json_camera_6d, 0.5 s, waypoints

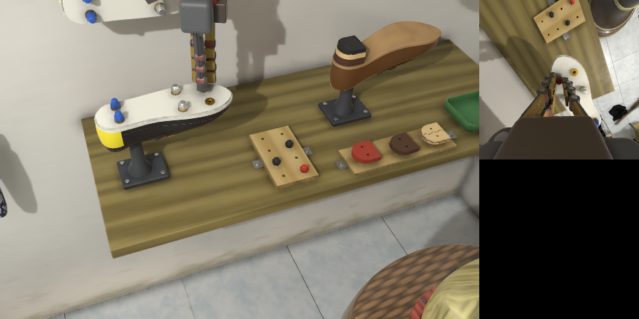R -69 -154 964, -1 69 72, -9 72 -69, 14. Camera 787, 1 -69 -72
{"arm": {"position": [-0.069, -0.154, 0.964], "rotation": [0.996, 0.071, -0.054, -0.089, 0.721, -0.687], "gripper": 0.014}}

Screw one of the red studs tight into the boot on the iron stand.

{"arm": {"position": [-0.068, -0.155, 0.964], "rotation": [0.998, 0.050, -0.035, -0.060, 0.725, -0.686], "gripper": 0.029}}
